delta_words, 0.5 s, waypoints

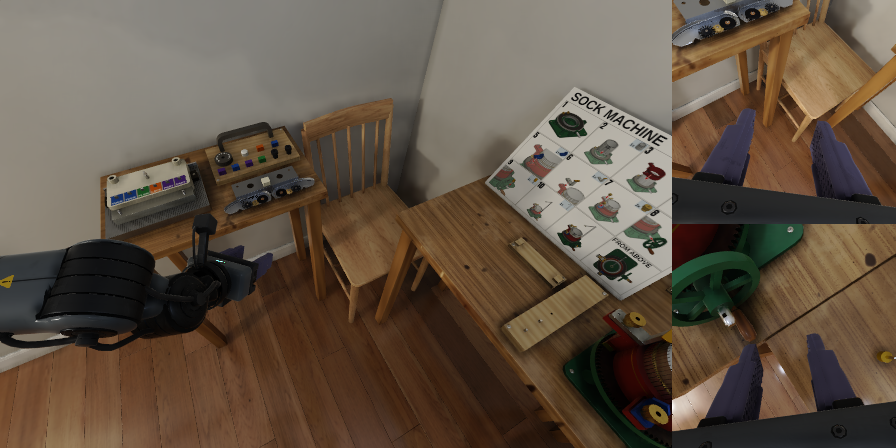R 674 527 -97, -5 88 47, 100 3 6, 40. L -159 476 279, 21 67 71, 96 0 -28, 50. Base. Camera 624, 0 80 60, 100 0 0

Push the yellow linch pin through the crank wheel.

R right 46 down 17 near 2 tipnear 21 cw 2 tipright 1 close 14 L right 0 tipaway 0 B500500500
